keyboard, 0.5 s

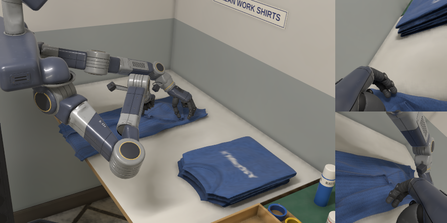R -59 761 1367, 1 99 10, 11 -10 99, 38, tips 15 20 124, 23 73 125, 7 73 125, -10 40 66, -21 39 60. L 132 860 1568, 17 98 -5, -95 18 25, 30, tips 15 -24 124, 24 -69 125, 6 -69 125, -10 -40 66, -21 -39 60. Base. Camera 1692, 3 47 88, 100 -7 0

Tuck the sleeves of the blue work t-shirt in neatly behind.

L> d20 r4 s5 l3
